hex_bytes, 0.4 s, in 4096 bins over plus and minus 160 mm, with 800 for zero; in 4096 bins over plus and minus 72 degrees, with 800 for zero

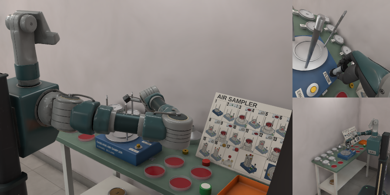R 17 647 1345, -1 100 3, 18 -3 98, 13, tips 15 31 124, 24 59 125, 5 60 124, -10 43 56, -22 42 51. Base. Camera 772, 0 35 94, 100 1 0

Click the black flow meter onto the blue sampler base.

7FB81575E800800800FFF81786E7BD7EF7C07E28007C77DD800800800800800800800800800
